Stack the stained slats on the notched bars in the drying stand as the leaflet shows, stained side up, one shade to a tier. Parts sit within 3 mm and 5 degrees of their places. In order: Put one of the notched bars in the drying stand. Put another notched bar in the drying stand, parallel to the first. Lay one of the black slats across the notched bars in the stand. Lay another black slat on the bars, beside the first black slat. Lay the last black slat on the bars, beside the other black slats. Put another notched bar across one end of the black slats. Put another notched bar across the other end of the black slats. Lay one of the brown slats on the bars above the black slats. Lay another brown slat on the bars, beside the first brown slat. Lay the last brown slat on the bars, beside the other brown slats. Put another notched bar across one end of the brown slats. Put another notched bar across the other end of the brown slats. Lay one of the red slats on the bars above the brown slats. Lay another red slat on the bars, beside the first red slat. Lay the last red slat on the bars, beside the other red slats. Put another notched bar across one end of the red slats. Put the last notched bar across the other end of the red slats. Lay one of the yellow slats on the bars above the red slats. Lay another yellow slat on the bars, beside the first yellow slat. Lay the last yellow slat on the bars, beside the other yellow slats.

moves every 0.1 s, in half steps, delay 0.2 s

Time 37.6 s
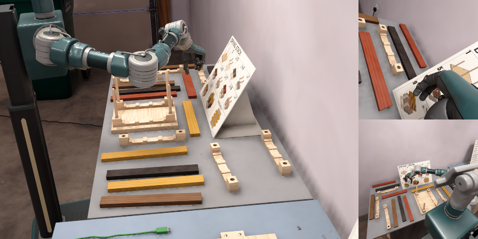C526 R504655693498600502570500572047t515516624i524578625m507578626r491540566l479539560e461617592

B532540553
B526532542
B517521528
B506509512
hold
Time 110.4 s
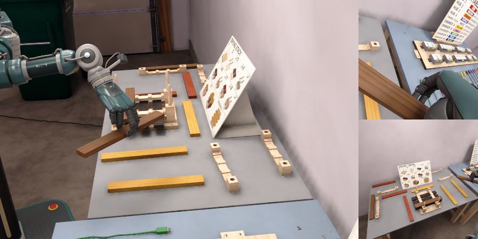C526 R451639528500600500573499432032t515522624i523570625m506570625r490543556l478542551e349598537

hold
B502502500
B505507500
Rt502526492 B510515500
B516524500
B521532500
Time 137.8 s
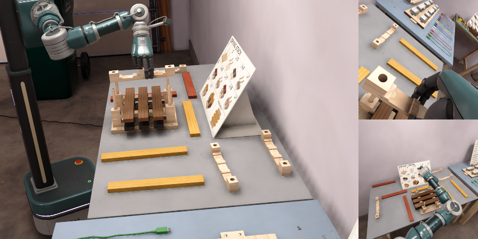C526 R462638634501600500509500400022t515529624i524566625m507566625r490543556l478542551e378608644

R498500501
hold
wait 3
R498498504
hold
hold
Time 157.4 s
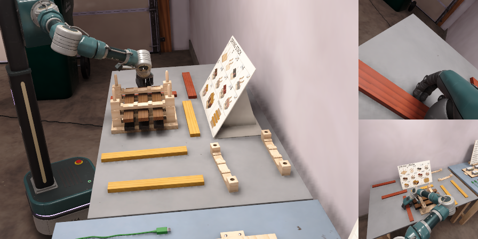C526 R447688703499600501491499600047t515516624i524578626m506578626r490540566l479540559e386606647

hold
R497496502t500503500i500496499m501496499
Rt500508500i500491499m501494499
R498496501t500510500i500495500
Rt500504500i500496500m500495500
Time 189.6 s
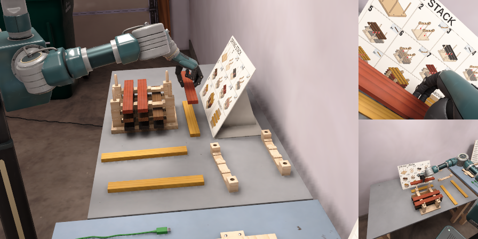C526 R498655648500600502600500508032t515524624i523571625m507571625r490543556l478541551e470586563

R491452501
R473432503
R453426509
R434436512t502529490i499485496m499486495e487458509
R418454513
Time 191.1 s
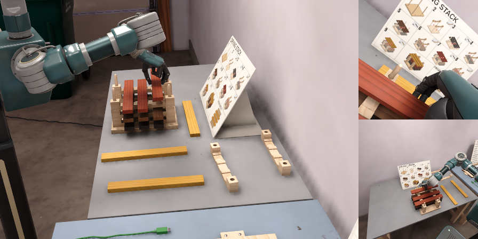C526 R466654653501600501600499508032t514524624i524571625m506572625r490543556l478541551e467582574

hold
hold
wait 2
R500500500
hold
hold
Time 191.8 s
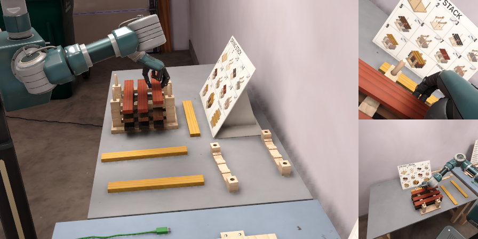C526 R465657653501600501600499508032t514524624i524571625m506572625r490543556l478541551e467583575

hold
R494506502
R494514502502502499500
R495520503t504528490
R497522502499502498500
R498520501
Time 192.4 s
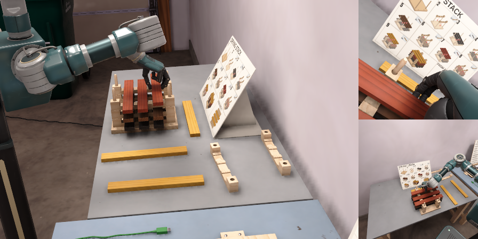C526 R465658653501600501600499508032t514524624i524571625m506572625r490543556l478541551e467584575

R497516499
R497510499
R497508499
Rt503530490
hold
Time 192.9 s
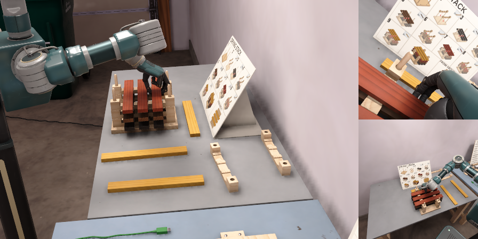C526 R465663653502600501600498507032t515524624i524571625m506571625r490543556l478541551e467587577

hold
Rt502516496i499492498m500493498
R498500501t501500500i500499500m500499500
R498498501t500499500i500501500m500501500
R498498501500500500500t500499500i500502500m500502500
R497496502t500499500i500502500m500502500
R497490502t500498500i500503500m500503500
R499470498
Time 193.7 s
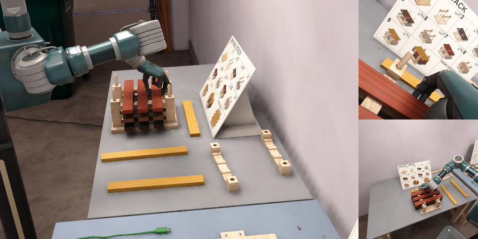C526 R465663653501600501600499507037t515521624i524573625m506573625r490543556l478541551e467588577

R501448494t500497500i500501500m500501500r500499501l500500501e497468488
R507424486i500499500m500499500r500498504l500500503e497454471
R513410472500498500500t500499500i500499500m500499500l500499503e500450452
R526418452r500499506l501498505e505458427
R537440433500496500500r500499505l500499503e507472412
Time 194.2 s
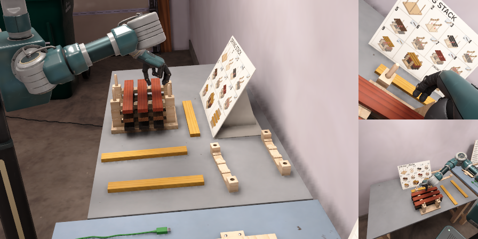C526 R467650651501600501600498507042t515518624i524575625m506575625r490541558l478541553e467581573

R546470417r500499504l500500503e508490399
R552492411500498500500r500500502l500500502e506504393
R552512411500498500500r500500502e503516395
R550522412500498500500r500500502e498524398
R548532413500496500500l501500501e493530402
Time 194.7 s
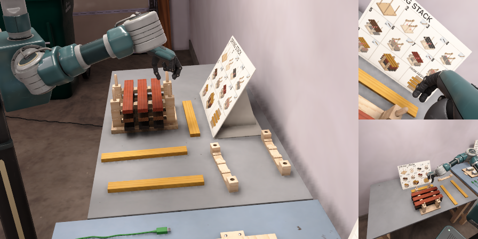C526 R479640630501600501600499510042t514518624i524575625m506575625r490540564l478540558e468575549

R547536414e488532405
R547540414499498498500e482532411
R548544416499498498500l500499501
R546546417500496500500
R546546417
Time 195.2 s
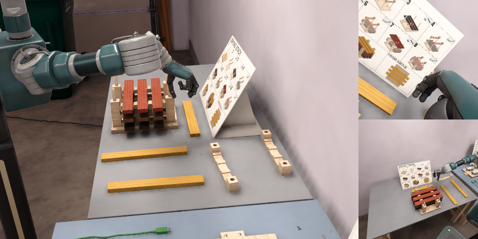C526 R493650607502600501599498512042t514518624i524575625m506575625r490540566l479540559e466582523

R546546417500498500500e469530434
R547546419499498498500
R545546418499498498500
R546548417500498500500
R546546417500498500500
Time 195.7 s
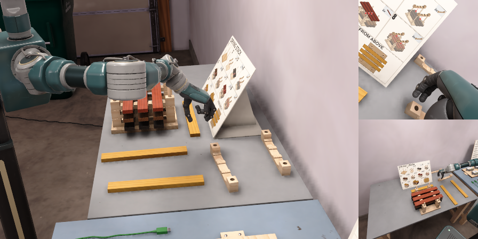C526 R507663584501600501599499515042t514518624i524575625m506575625r490540566l479539560e458592504

R545546418499498498500e473516465
R542544425499498498500
R537536435
R524532453e487520484
R511524473e495520492
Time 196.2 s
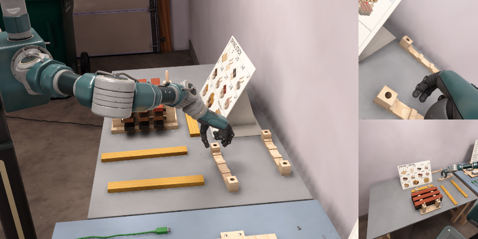C526 R519675562501600501599499517042t514518624i524575625m506575625r490540566l479539560e450598493

R503512491e498512497
hold
hold
hold
R497512502t501502500i500498500m500498500
R497524502t501506500i499497500r500500499
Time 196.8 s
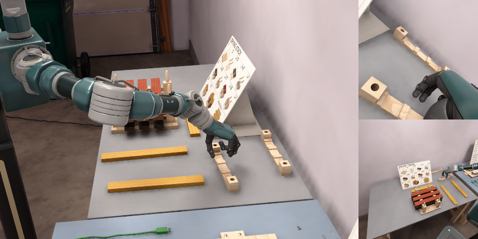C526 R522680557501600501599499517042t514518624i524575625m506575625r490540566l479539560e449601491

R497532502500498500500t500502500i500499500r500501500
R498530501t500506499i500497499m500497499r500500499l500500499
R497528499t500499500i500501500m500500501r500500501l501500500
R497522499m500501500
hold
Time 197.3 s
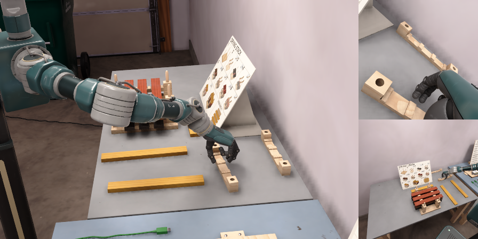C526 R522686558501600501598499518035t515522624i524572625m506572625r490540566l478539559e450603493

hold
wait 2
Rt500502500i500498500m500498500
Rt500508500i500492500m500492500
Rt500502500i500497500m500497500r500500499
Rt501510498i500496499m500496499r500500498l500500499
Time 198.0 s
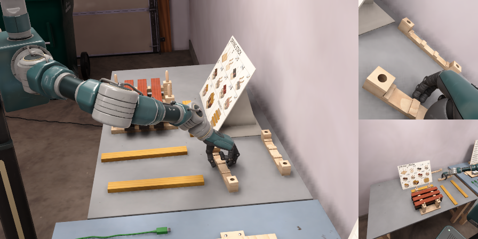C526 R522689557501600501598499518036t515522624i523573625m506573625r490540567l479539560e451604494

Rt502522493i499490497m499491496r500500497l500500498
Rt503534487i498483495m499484494r500500497l500500497
R497496502t503532487i498482495m499484494r500500497
R489478509m500484494r500500497l501501497
R479458519502494499500r500500497
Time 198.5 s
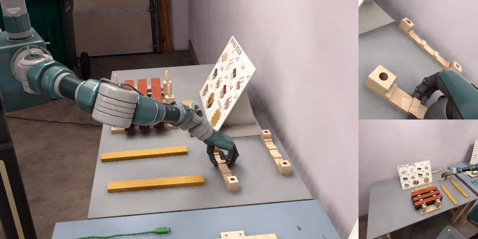C526 R522689557501600501598499518023t515530623i524567625m506567624r490540564l479539558e451604493

R460446538502482499500i498483494r500500497l501501498
R444442553500472500500r500500497l500500498
R438442562498466501500e490480492
R435448562498464501500t504532486r500501498l500500498e494482494
R437452560500464500500e495488496
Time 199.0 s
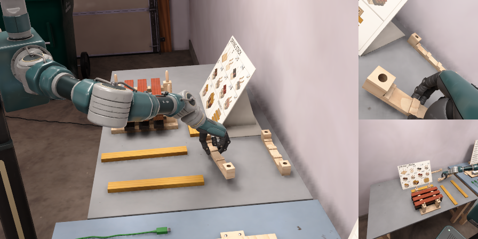C526 R515679565501600502596498529022t515530624i524566625m507567625r490540559l479540554e448602490

R438456559500464500500e499490498
R440458558501464502500r499501499l500501499e502486503
R440460558501462502500
R442460557500462500500
R443460556500464500500r500501499l500501499
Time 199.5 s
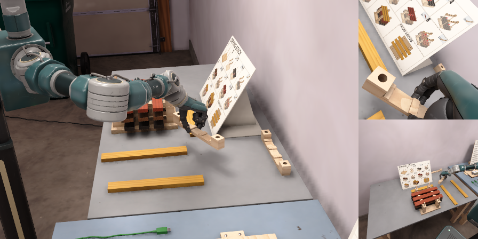C526 R498666581501600501580499560022t515530624i524566625m507567625r490541557l479540552e448598490

R442462554500464500500
R442462554500464500500
R442462557501464502500e518476524
R442464557501464502500
R440464558500464500500
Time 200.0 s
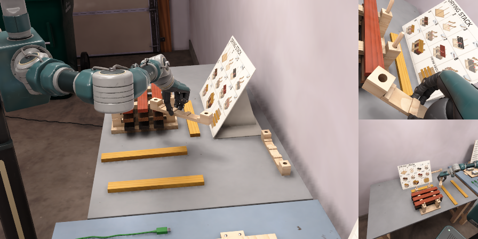C526 R483656595501600501555499583022t515530624i524566625m507567625r490542556l478542551e451594495

R438462559500462500500
R437462560500462500500
R435464562500464500500e526472550
R433464565500464500500e526466557
R431466569501466502500
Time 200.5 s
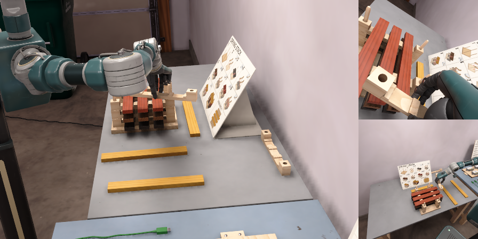C526 R467646611500600501523499597022t515530624i524566625m507567625r490542556l478542551e458587505

R431474567501470502500
R440486558500476500500
R459504539500486500500
R477516520
R490514507t505532486m498484493r500501500
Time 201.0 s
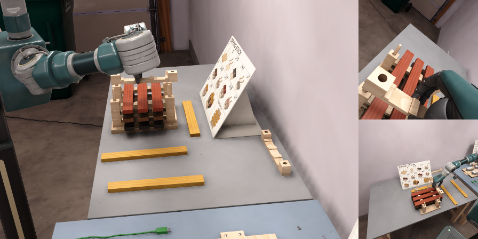C526 R450639628500600500494500600022t515530624i524566625m507567625r490542556l478542551e465580523

hold
R496500501
hold
hold
R496502501501500497500
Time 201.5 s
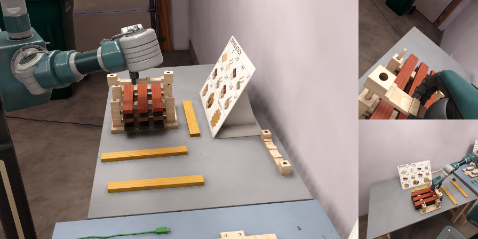C526 R447642631499600500492500600022t516530624i524567625m505567624r490543556l478542551e466581527

R496506501502498496500
R497508499e498496497
R497510499e499498498
R497512499
R497514499
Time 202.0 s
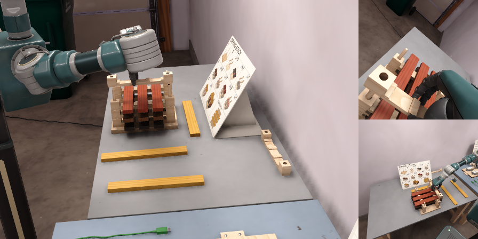C526 R447643631501600501491499600022t516530624i524567625m505566624r490543556l478542551e466580526

R498516501499500498500
R497518502
R496524501
R497532499
R497536499
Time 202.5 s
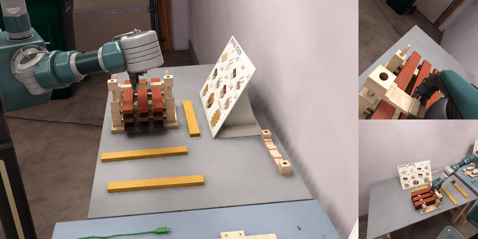C526 R447647631501600501491499600022t516530624i524567625m505566624r490543556l478542551e467582527

R497536499
R497530499
R497520499
R497514499
R498510501
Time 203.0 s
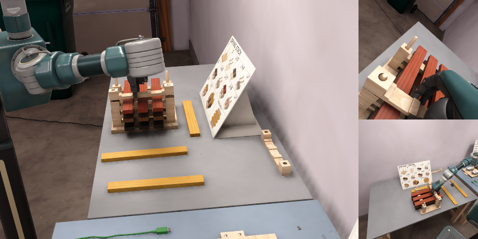C526 R447656630501600501491499600022t516530624i524567625m505567624r490543556l478542551e468587528

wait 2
Rt501517495i499491498m500492498
R497500499t501500500i500499500m500499500
Rt500499500i500501500m500501500
R497500499t500499500i500501500m500501500
R497498499t500499500i500502500m500502500
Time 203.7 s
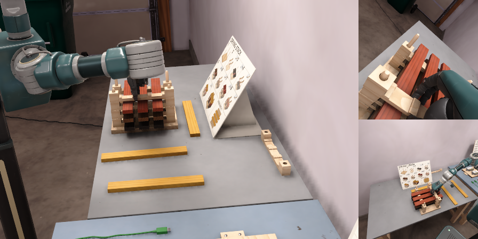C526 R447658630502600501491499600024t516529624i524567625m505567625r490543556l478542551e468588529

R498490501t500498500i500502500m500502500
R498470501t500493500i500505500m500505500r500498503l500499503e495478492
R505448497502504499500r500497504
R523436480502514499500i500502500m501502500r500497504l501498506
R546438460500522500500r500499505l500499503
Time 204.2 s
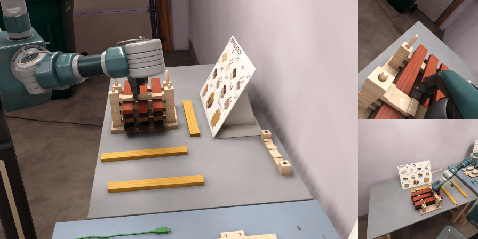C526 R447655630502600501491499600031t516525624i524571625m506571625r490543557l478541551e468586528

R565466446501528502500t499500500r500500504
R577500438501532502500r500501503l500500502e471516430
R582522435498534501500r500500502e472520435
R582528435497536499500r500500502e472524439
R580530436499538498500l500500502e473528448
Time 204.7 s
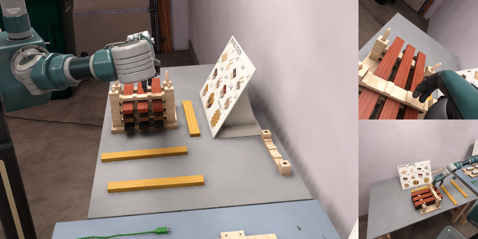C526 R461645619501600502512498599038t515521624i524573625m506573625r490540564l478540556e461584512

R581530437500538500500e475526454
R583530441500538500500l501500501e479522464
R584530445500538500500e486520478
R585530451500538500500e492512488
R587530455499538498500
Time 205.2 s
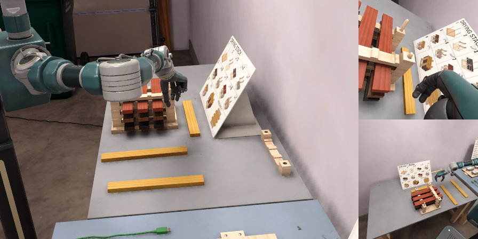C526 R485653602501600502545498589038t515521624i524573625m506573625r490540566l478539559e455591499

R590528458499538498500
R591528460500538500500
R594528465500538500500
R597530470499538498500
R599530476499538498500
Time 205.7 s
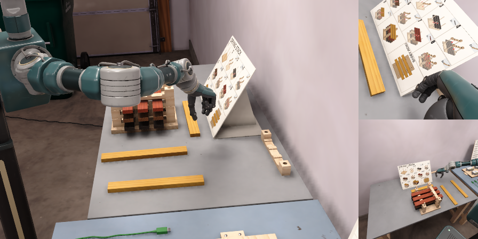C526 R510661589501600502574498567038t515521624i524573625m506573625r490540566l479540559e455594499

R601528479500538500500e532502553
R602526481499536498500
R603524483499536498500
R602528484499534498500
R601528486499532498500
